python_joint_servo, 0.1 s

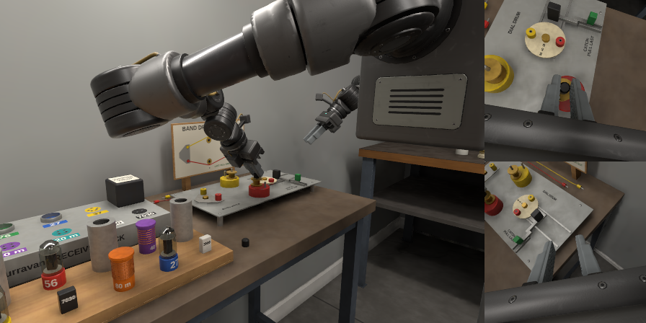R joints 57 64 -60 121 -52 -9 -97, 515 -258 159, 44 56 -71, 79 -62 1, 31. L joints 67 35 -79 108 -52 -5 -112, 484 46 98, 5 -67 -74, -100 -7 -1, 15. Torso joints 777. Base. Camera -110 659 309, 71 -67 -21, -68 -73 0
right.servo_j([1.002, 1.120, -1.039, 2.113, -0.903, -0.165, -1.690])
right.gripper.move(0.031)
left.servo_j([1.172, 0.607, -1.377, 1.892, -0.915, -0.086, -1.963])
left.gripper.move(0.015)
torso.move(0.777)
base.move(0.000, 0.000, 0.000)

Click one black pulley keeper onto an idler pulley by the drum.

right.servo_j([1.007, 1.113, -1.040, 2.102, -0.909, -0.161, -1.690])
left.servo_j([1.158, 0.595, -1.397, 1.862, -0.919, -0.094, -1.981])
left.gripper.move(0.000)
torso.move(0.775)
